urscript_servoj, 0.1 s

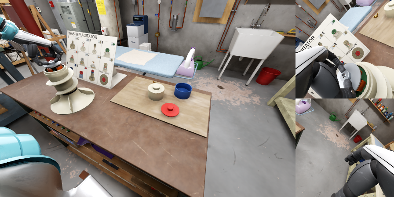R joints 153 65 -76 97 100 -115 35, 397 -368 421, 0 0 -100, 100 0 0, 96, tips 15 -12 123, 21 106 124, 4 106 125. L joints 143 105 -87 84 88 -97 -21, 342 650 212, -1 1 -100, -100 0 1, 10, tips 18 -30 106, 18 -63 108, 6 -45 63. Torso joints 207. Base. Head 33 42. Camera 182 46 426, 62 41 -67, 55 -84 0
servoj([2.6699, 1.1396, -1.3240, 1.6980, 1.7390, -2.0081, 0.6076]) # right
rq_move(0) # right
set_thumb([0.015, -0.012, 0.123]) # right
set_index([0.021, 0.106, 0.124]) # right
set_middle([0.004, 0.106, 0.125]) # right
servoj([2.4997, 1.8322, -1.5114, 1.4728, 1.5351, -1.6918, -0.3660]) # left
rq_move(229) # left
set_thumb([0.018, -0.030, 0.106]) # left
set_index([0.018, -0.063, 0.108]) # left
set_middle([0.006, -0.045, 0.063]) # left
set_torso([0.207])
set_base([0.000, 0.000, 0.0000])
set_head([0.5768, 0.7328])

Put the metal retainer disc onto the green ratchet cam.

servoj([2.4926, 1.8479, -1.5242, 1.4847, 1.5404, -1.6718, -0.3687]) # left
rq_move(255) # left
set_thumb([0.018, -0.033, 0.105]) # left
set_index([0.019, -0.058, 0.105]) # left
set_middle([0.007, -0.045, 0.062]) # left
set_base([0.000, 0.000, 0.0001])
set_head([0.5750, 0.7316])
